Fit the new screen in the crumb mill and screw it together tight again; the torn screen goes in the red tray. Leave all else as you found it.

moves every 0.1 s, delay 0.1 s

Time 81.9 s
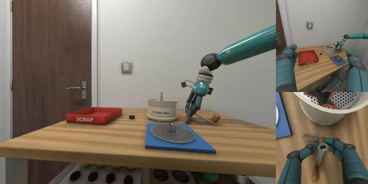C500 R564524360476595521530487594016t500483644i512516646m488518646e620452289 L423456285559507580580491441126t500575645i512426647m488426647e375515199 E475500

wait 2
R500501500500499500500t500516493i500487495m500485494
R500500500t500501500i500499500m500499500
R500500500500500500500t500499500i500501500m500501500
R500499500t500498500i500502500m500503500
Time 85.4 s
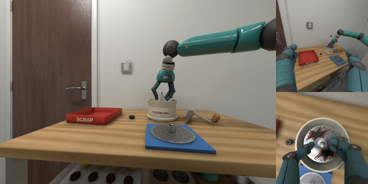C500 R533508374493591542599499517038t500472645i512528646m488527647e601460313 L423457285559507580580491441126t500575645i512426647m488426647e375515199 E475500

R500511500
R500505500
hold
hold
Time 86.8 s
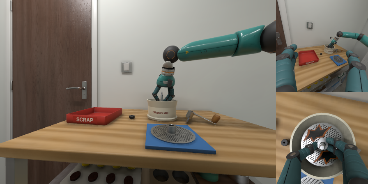C500 R533512374493591541599499517019t500482644i512518645m488518646e601461313 L423457285559507580580491441126t500575645i512426647m488426647e375515199 E475500

R500479500t500513495i500491497
R500472500t500514494i500490496m500488496
R501468500t500516493i500488495m500487495e498487498
R501466500t500513495i500491497m500489497e497488499
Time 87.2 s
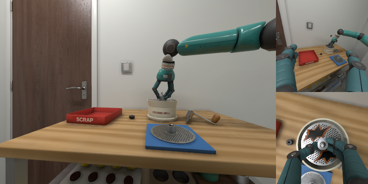C500 R533504374493591541599500517019t500482645i512518646m488518646e601459313 L423457285559507580580491441126t500575645i512426647m488426647e375515199 E475500

R500468500t500515494i500489496m500488496
R500476500t500517493i500487495m500486495
R500485501t500519492i500486495m500484494
R499493500
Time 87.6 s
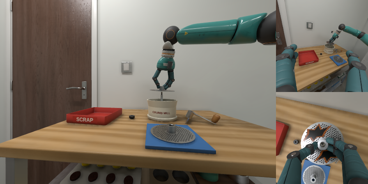C500 R533491374493591541599500517019t500482645i512518646m488518646e599455313 L423457285559507580580491441126t500575645i512426647m488426647e375515199 E475500

Rt500518492
hold
hold
R495495500500499500500
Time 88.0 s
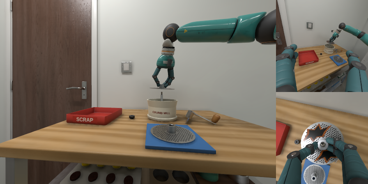C500 R533490374493591541599500517019t500483645i512518646m488518646e599455313 L423457285559507580580491441126t500575645i512426647m488426647e375515199 E475500

R486492500500497500500
R470496499499495499500
R457503498499493498500
R449508498499491498500
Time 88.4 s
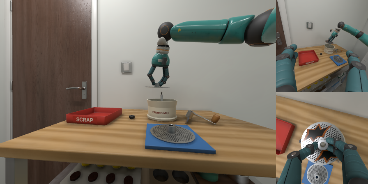C500 R524488374491591540597499523019t500483645i512518646m488518646e594455316 L423456285559507580580491441126t500575645i512426647m488426647e375515199 E475500

R446511498498490499500
R446513498498490499500e458505516
R446514498499490499500e458503513
R447513498499490499500
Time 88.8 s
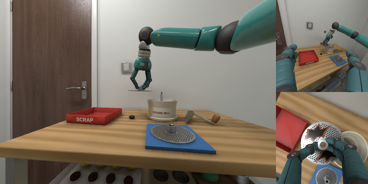C500 R501493373488592536593498537019t500483645i512518646m488518646e576457324 L423457285559507580580491441126t500575645i512426647m488426647e375515199 E475500

R447514498499490499500
R447514498499491499500
R447514498499491500500
R446514498500490500500
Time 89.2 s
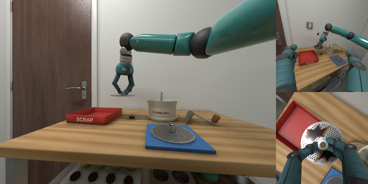C500 R477500372485594532587497549019t500483645i512518646m488518646e557460328 L423457285559507580580491441126t500575645i512426647m488426647e375515199 E475500

R447516498500490500500
R450521498500491499500
R454527498500492500500
R466536499500493500500i500485494
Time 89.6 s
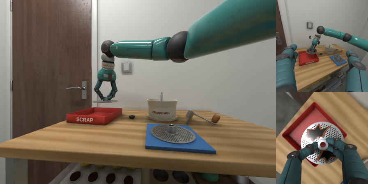C500 R455508372482594529579496561019t500483645i512518646m488518646e536464326 L423457285559507580580491441126t500575645i512426647m488426647e375515199 E475500

R480543499500496500500
R492539500
R498529500
R500519500
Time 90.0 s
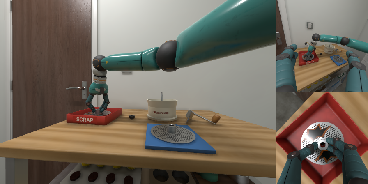C500 R447524372481594528576496565018t500483645i512518646m488518646e526472324 L423457285559507580580491441126t500575645i512426647m488426647e375515199 E475500

R500511499
R500505499
R501502500
hold
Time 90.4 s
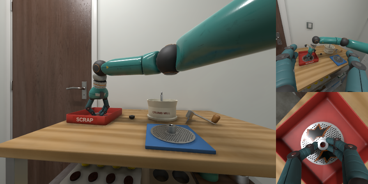C500 R447528372480594528576497565018t500483645i512518646m488518646e526475324 L423457285559507580580491441126t500575645i512426647m488426647e375515199 E475500

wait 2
R500501500500499500500t500510496i500492497m500491497
Rt500501500i500499500m500499500
R500500500t500499500i500501500m500501500
R500499500t500498500i500502500m500503500
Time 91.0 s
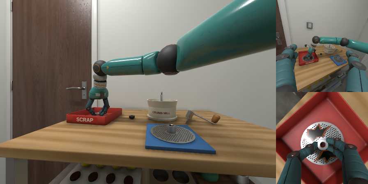C500 R447528372480594528575497566021t500481645i512519646m488519647e527475324 L423457285559507580580491441126t500575645i512426647m488426647e375515199 E475500

R500495500t500497500i500503500m500504500
R501488500t500493500i500507500m500507500
R503476499t500492500
R507468496499498500500
R520469488499493500500
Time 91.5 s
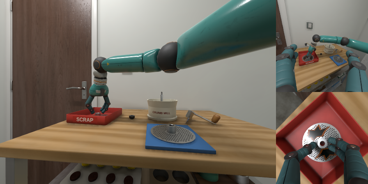C500 R448523371480594528575497566034t500475645i512525646m488525647e527472325 L423457285559507580580491441126t500575645i512426647m488426647e375515199 E475500

R534477480498488500500
R544487475498486500500
R546493473498485500500
R546498473498484500500
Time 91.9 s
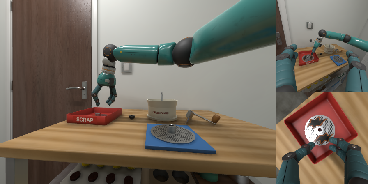C500 R460512364476594523565498576038t500472645i512527646m488527647e545468328 L423457285559507580580491441126t500575645i512426647m488426647e375515199 E475500

R547500473498484500500
R547501472498485501500
R547501472499485501500
R546502472499484501500
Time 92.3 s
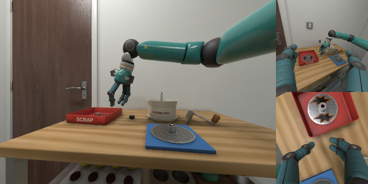C500 R480512352471594516546499589038t500472645i512527646m488527647e569468328 L423457285559507580580491441126t500575645i512426647m488426647e375515199 E475500

R546502472499484502500e553492480
R546501473499484502500
R547501473499484502500
R546501473499485503500
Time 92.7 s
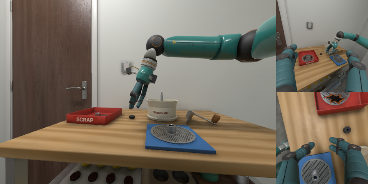C500 R499512339465593508524500597038t500472645i512527646m488527647e592465319 L423457285559507580580491441126t500575645i512426647m488426647e375515199 E475500

R545501473500485503500
R544501474500485503500
R541501476500486503500
R530500482500490502500
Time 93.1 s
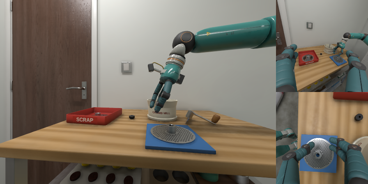C500 R518513328460592500502500600038t500472645i512527646m488527647e612458302 L423457285559507580580491441126t500575645i512426647m488426647e375515199 E475500

R519501489500494501500
R509503495500497501500
R503504499
R500504500
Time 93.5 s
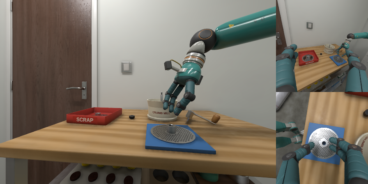C500 R528513322458591497492499600038t500472645i512527646m488527647e619452291 L423457285559507580580491441126t500575645i512426647m488426647e375515199 E475500

R500503500
hold
R500500500
hold
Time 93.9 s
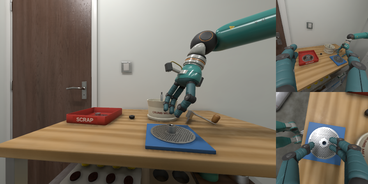C500 R528514322458591497492500600038t500472645i512527646m488527647e619452291 L423457285559507580580491441126t500575645i512426647m488426647e375515199 E475500

hold
R499505502
R499512503
R499518503
R499522502
R499520501
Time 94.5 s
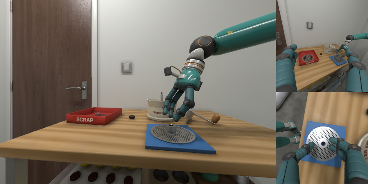C500 R528519323458591497491500600038t500472645i512527646m488527647e618453293 L423457285559507580580491441126t500575645i512426647m488426647e375515199 E475500

R500516499
R500511499
R500507500
R500503500
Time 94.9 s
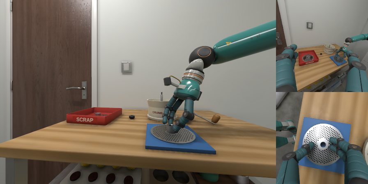C500 R527526323458591497491500600038t500472645i512527646m488527647e618455295 L423457285559507580580491441126t500575645i512426647m488426647e375515199 E475500

hold
hold
hold
Rt500507500i500492500m500492500
Rt500511500i500489500m500488500
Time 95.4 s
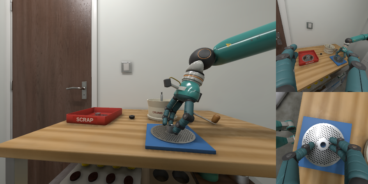C500 R527527323458591497492500600038t500472645i512527646m488527647e618456295 L423457285559507580580491441126t500575645i512426647m488426647e375515199 E475500

Rt500511500i500489500m500489500
Rt500501500i500499500m500498499
Rt500505497i500497498m500495497
Rt500514493i500492496m500489495
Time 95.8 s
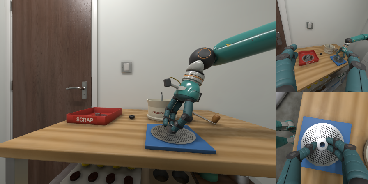C500 R527527323458591497492500600023t500479645i512519647m488519647e618456295 L423457285559507580580491441126t500575645i512426647m488426647e375515199 E475500

Rt500518492i500488495m500487495
R500500500t500516493
R500498500t500518493i500487496m500485495
R500495500t500517493
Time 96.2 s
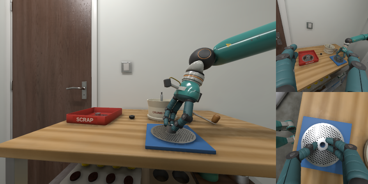C500 R527527323458591497492500600019t500482644i512517645m488518646e618456295 L423457285559507580580491441126t500575645i512426647m488426647e375515199 E475500

R500489501
R500484501
R500482500
R500484500
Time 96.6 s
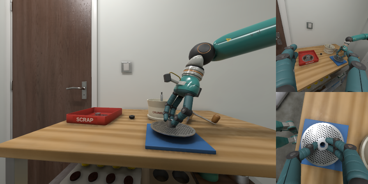C500 R527522323458591497492500600018t500482644i512517646m488518646e618454294 L423457285559507580580491441126t500575645i512426647m488426647e375515199 E475500

R500489500
hold
hold
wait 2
R500492500
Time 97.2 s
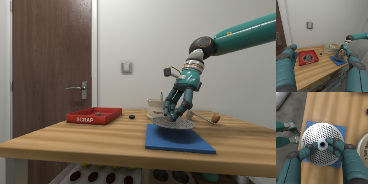C500 R527518323458591497492500600018t500482644i512517646m488518646e618453293 L423457285559507580580491441126t500575645i512426647m488426647e375515199 E475500

R500483502
R501470505499503498500
R501460510499508497500
R501456518499515496500i500486494
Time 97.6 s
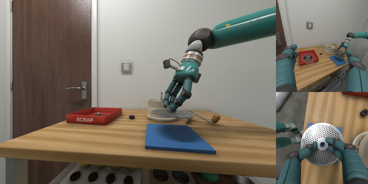C500 R528509324459591497495501600018t500482644i512517646m488518646e618452292 L423457285559507580580491441126t500575645i512426647m488426647e375515199 E475500

R502458526498521495500
R502466534498528494500e484505522
R502474541499534493500
R502481546500538494500
